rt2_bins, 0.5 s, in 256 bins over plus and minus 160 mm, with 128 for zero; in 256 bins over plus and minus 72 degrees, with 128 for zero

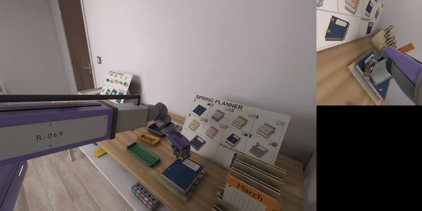R 664 92 53, -6 -6 -100, 57 -82 2, 12, tips 15 33 121, 24 59 122, 6 61 123, -8 29 64, -17 31 56. Base. Camera 321 -305 517, 46 80 -38, 87 -49 1

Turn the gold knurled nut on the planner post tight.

0 129 127 128 128 128 31 255 128 128 128 128 128 128 128 128 128 128 128 128 128 128 128 128 128 128
